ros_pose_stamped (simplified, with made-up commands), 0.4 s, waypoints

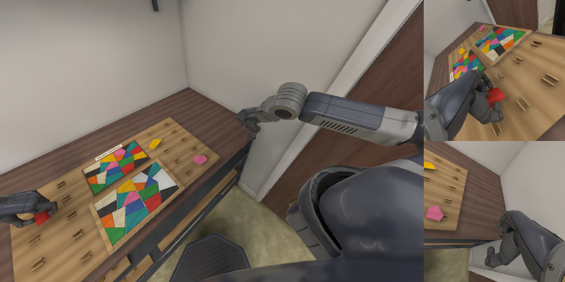R 431 -280 1013, 0 0 -100, 100 -1 0, 32, tips 15 14 109, 16 79 109, 6 44 74, -10 40 66, -22 39 60. L 407 475 877, -11 -2 -99, -22 98 0, 21, tips 17 -22 106, 17 -72 108, 6 -44 71, -10 -41 63, -21 -39 57. Base. Camera 106 -25 1415, 61 -22 -76, -34 -94 0
right_pose: {position: {x: 0.4315, y: -0.2803, z: 1.0131}, orientation: {x: -0.709, y: -0.705, z: 0.000, w: 0.000}}
right_gripper: {position: 0.0320}
right_thumb: {thumb_x: 0.0155, thumb_y: 0.0145, thumb_z: 0.1086}
right_index: {index_x: 0.0156, index_y: 0.0794, index_z: 0.1089}
right_middle: {middle_x: 0.0063, middle_y: 0.0435, middle_z: 0.0743}
right_ring: {ring_x: -0.0098, ring_y: 0.0399, ring_z: 0.0660}
right_little: {little_x: -0.0216, little_y: 0.0392, little_z: 0.0598}
left_pose: {position: {x: 0.4066, y: 0.4745, z: 0.8772}, orientation: {x: 0.109, y: -0.992, z: 0.006, w: 0.058}}
left_gripper: {position: 0.0209}
left_thumb: {thumb_x: 0.0165, thumb_y: -0.0219, thumb_z: 0.1064}
left_index: {index_x: 0.0166, index_y: -0.0722, index_z: 0.1077}
left_middle: {middle_x: 0.0063, middle_y: -0.0435, middle_z: 0.0712}
left_ring: {ring_x: -0.0098, ring_y: -0.0409, ring_z: 0.0633}
left_little: {little_x: -0.0213, little_y: -0.0394, little_z: 0.0570}
base: {forward: 0.0000, left: 0.0000, turn_left: 0.000}

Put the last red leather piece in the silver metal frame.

right_pose: {position: {x: 0.4316, y: -0.2805, z: 1.0132}, orientation: {x: -0.709, y: -0.705, z: 0.000, w: 0.000}}
right_gripper: {position: 0.0322}
right_thumb: {thumb_x: 0.0154, thumb_y: 0.0143, thumb_z: 0.1086}
right_index: {index_x: 0.0156, index_y: 0.0795, index_z: 0.1089}
right_middle: {middle_x: 0.0063, middle_y: 0.0435, middle_z: 0.0746}
right_ring: {ring_x: -0.0098, ring_y: 0.0399, ring_z: 0.0664}
right_little: {little_x: -0.0214, little_y: 0.0392, little_z: 0.0599}
left_pose: {position: {x: 0.4069, y: 0.4706, z: 0.8815}, orientation: {x: 0.100, y: -0.993, z: 0.006, w: 0.058}}
left_gripper: {position: 0.0203}
left_thumb: {thumb_x: 0.0163, thumb_y: -0.0223, thumb_z: 0.1062}
left_index: {index_x: 0.0158, index_y: -0.0716, index_z: 0.1075}
left_middle: {middle_x: 0.0063, middle_y: -0.0435, middle_z: 0.0724}
left_ring: {ring_x: -0.0099, ring_y: -0.0410, ring_z: 0.0639}
left_little: {little_x: -0.0210, little_y: -0.0394, little_z: 0.0578}
